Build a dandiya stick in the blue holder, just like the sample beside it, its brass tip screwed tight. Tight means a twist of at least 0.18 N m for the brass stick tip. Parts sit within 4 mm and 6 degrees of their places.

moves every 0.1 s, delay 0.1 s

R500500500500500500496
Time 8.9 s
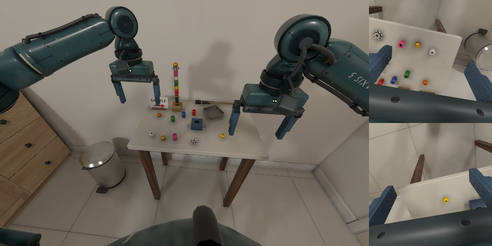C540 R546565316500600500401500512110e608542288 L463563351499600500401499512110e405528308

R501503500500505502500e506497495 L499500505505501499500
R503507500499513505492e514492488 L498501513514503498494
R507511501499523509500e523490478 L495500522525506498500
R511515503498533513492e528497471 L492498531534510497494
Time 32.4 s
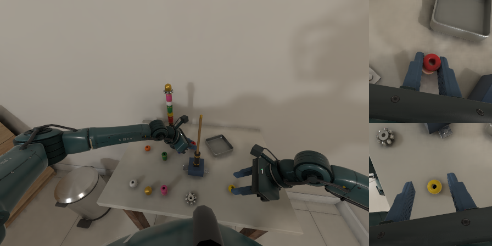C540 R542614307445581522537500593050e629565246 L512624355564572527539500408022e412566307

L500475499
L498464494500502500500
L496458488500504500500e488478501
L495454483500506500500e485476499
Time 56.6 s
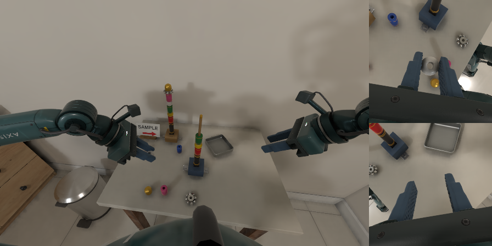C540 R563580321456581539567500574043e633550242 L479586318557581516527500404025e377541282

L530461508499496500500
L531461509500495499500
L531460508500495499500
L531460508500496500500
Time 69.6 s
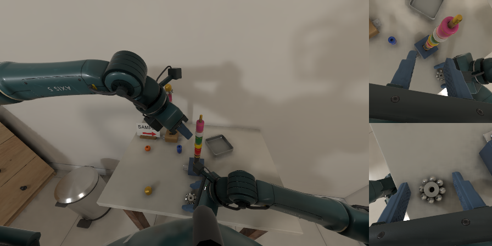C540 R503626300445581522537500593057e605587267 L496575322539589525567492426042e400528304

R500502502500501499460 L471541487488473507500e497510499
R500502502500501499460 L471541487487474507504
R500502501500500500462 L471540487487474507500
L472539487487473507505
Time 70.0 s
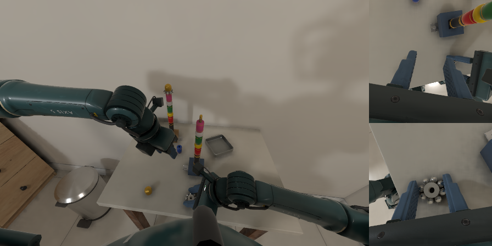C540 R503626300445581522537500593037e605587267 L484592316520596519591489460046e397534304

L472540486487473508500
L472539486488474507500
L475534487489477506500
L480528489491481505500e495509496
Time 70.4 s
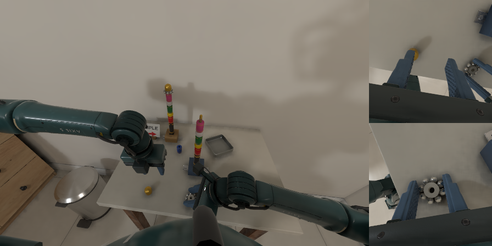C540 R503626300445581522537500593036e605587267 L472609310505600506600495500047e395541302

L488516494495489503500
L496505498
hold
hold
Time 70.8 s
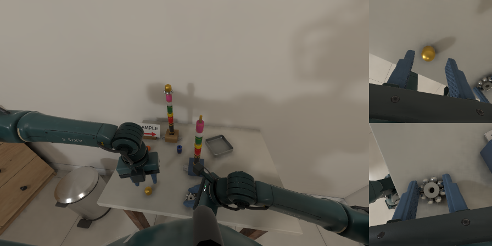C540 R503626300445581522537500593036e605587267 L467615307501600500599499514047e394543301

hold
R500491500
R501479501500501499500
R502465504501503500500e501488514
R504457508500506500500e501484517
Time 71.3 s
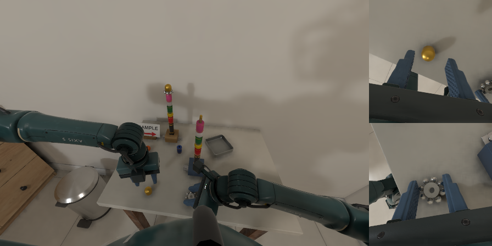C540 R504620301446581523538500592036e606585270 L467615307501600500599499514047e394543301

R507454512500509500500e499484517
R508453514500512500500e497483518
R508453515500513500500
R509453516500513500500
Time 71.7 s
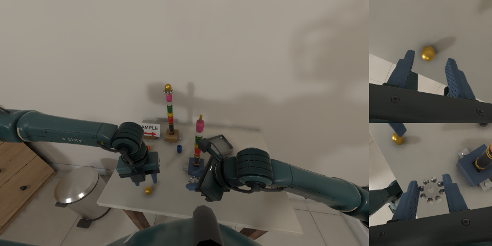C540 R507599306450581531552500585036e604577278 L467615307501600500599499514047e394542301

R509454517500513500500
R509454516500513500500
R509454516500513500500
R509454516500513500500
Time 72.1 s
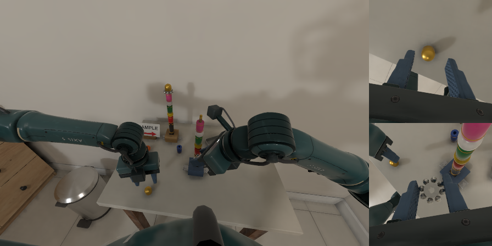C540 R511579313457581540568500574036e601567287 L467615307501600500599499514047e394542301

R510454516500513500500
R510455515500513500500
R508461513500511500500e498462511
R505471510501508500500e501465506
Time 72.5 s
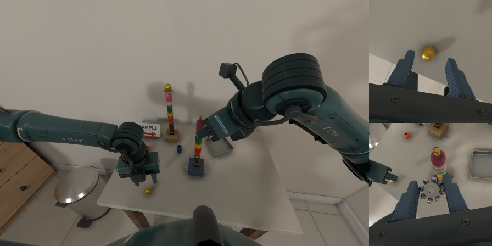C540 R515559320465581547581500559036e598552294 L467615307501600500599499514047e394543301

R503484505501504500500e501480502
Re501494500
R501500501
hold
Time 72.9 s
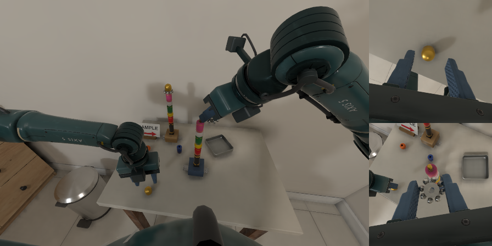C540 R516554322468581550584500555036e599547294 L467615307501600500599499514047e394543301

R499500502
R495501508
R491501516
R489501519
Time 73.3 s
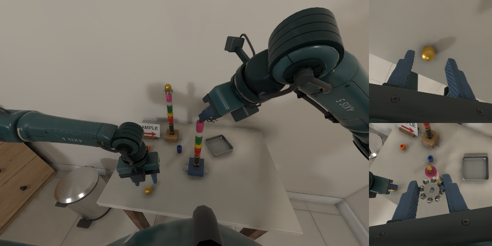C540 R515554324468581550584500555036e597547295 L467615307501600500599499514047e394543301

R489501518
R492503511
R496505505
R498506502
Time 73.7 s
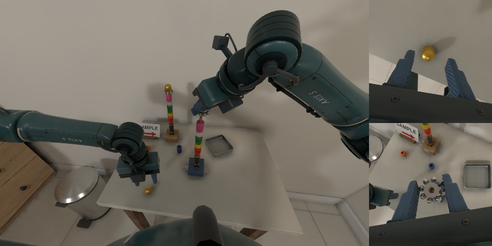C540 R511555331468581550584499555036e594548297 L467615307501600500599499514047e394543301

R499507501
R499507501
R499507501
hold
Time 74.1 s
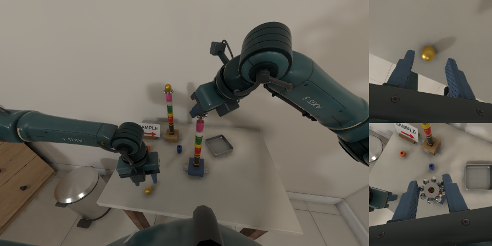C540 R510558331468581550584500555036e594550297 L467615307501600500599499514047e394543301

hold
hold
R501505499
R501511499
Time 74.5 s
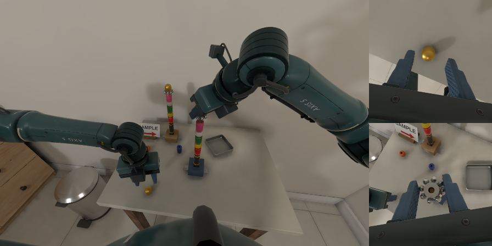C540 R510559331468581550584500555036e594550296 L467615307501600500599499514047e394543301

R501512499
R500508500500500500521
R500504500
hold
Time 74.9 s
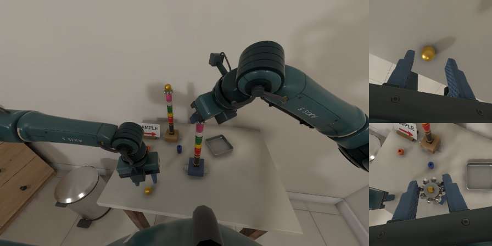C540 R510563331468581550584500555042e595552295 L467615307501600500599499514047e394543301

hold
hold
hold
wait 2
R504490494 L500508499
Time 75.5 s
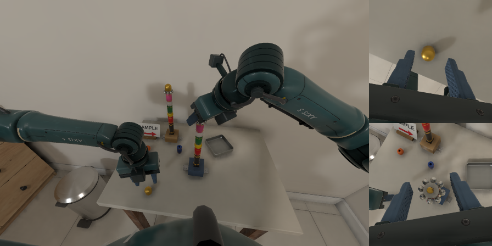C540 R511563331468581550584500555057e595552295 L467615307501600500599499514047e394543301

R510480487 L500516497
R523478484500498500500 L500520496
R536483485499496500500 L500520495500500501500
R546493489499494500500 L500519495
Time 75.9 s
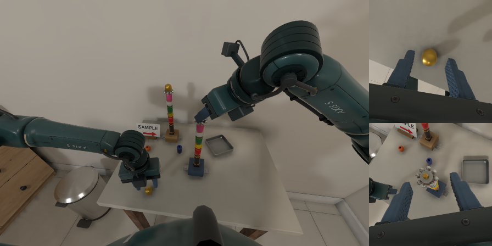C540 R520555325466581549582500557057e603549291 L467623306500600500599500514047e395547302

R551502494500492500500 L500517496500500500460
R553506496500492500500 L500511498500500500460
R553507496500492500500 L500504500500500500460
R552507496500492500500 L500500500500500500465
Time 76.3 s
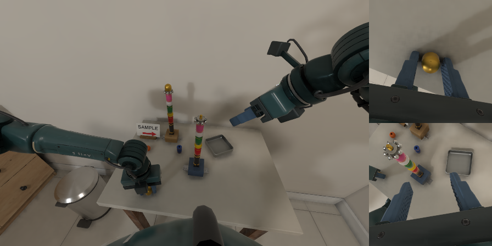C540 R542556323460580544575500567057e621553271 L467627305500600500599500514026e396549302

R551506496500492499500 L500500500
R544505497500493499500
R534504497500495500500
R518503499
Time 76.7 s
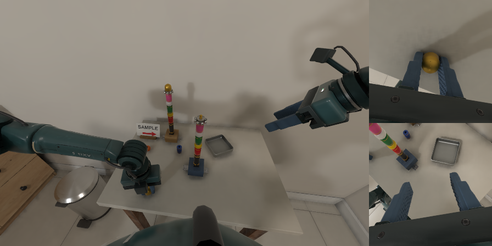C540 R561559321456580540567500574057e630553253 L467627305500600500599500514025e396549302

R506501500
hold
hold
L500487500
L503472499499499500500
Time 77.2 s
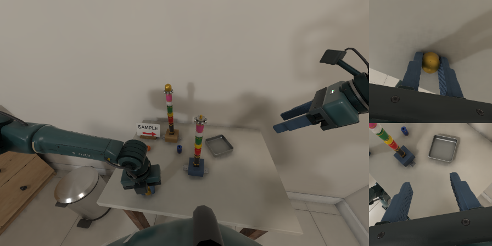C540 R563559321456580540567500574057e631552251 L467627305500600500599500514025e395548302

L514464495499497501500e509482510
L526462489498494502500e525481520
L535462486497491503500
L540464485497490503500
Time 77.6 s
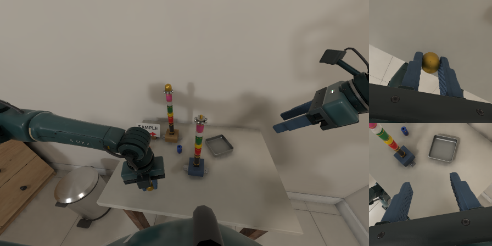C540 R563559321456580540567500574057e631552251 L475611302498600498598502521025e405541309

L541465487496490503500
L540463490496489503500
L539461498498488502500
L537459506499486500500
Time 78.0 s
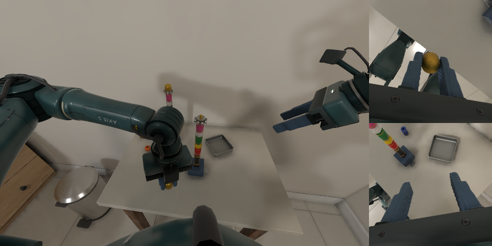C540 R563559321456581540567500574057e631552251 L492595297494600493593508536025e425533317

L533458514501484499500
L529459521503483499500
L526459527503484498500
L523459531503484498500
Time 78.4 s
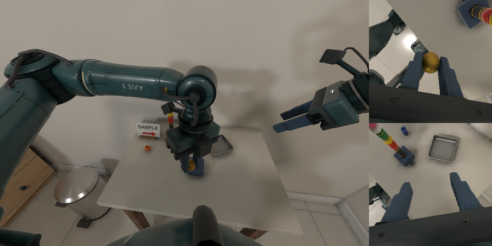C540 R563559321456580540567500574057e631552251 L506577305496600495581507558025e435523317

L522460532503484498500
L522461531503484498500
L519466527503487499500
L514474521503490499500
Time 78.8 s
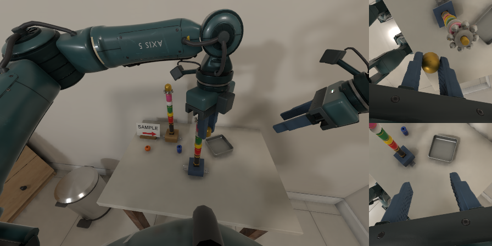C540 R563559321456581540567500574057e631552251 L516560318499600498566502575025e443515315

L508486512502494499500
hold
hold
hold
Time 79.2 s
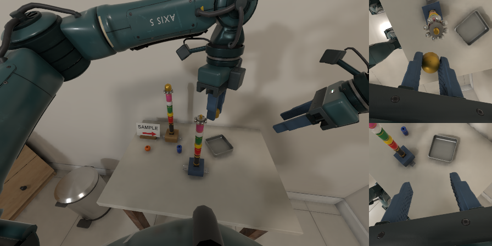C540 R563559321456580540567500574057e631552251 L519555323500600500560500580025e445513315

hold
hold
L492500506
L485500511
L481501514
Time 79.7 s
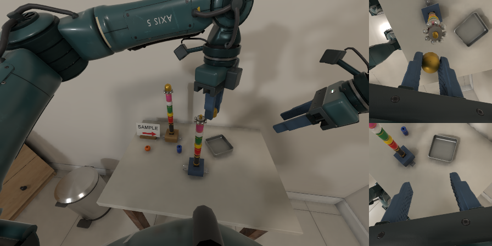C540 R563559321456580540567500574057e631552251 L515555325500600500560500580025e442513315

L482501513
L489503508
L497505503
L501506500
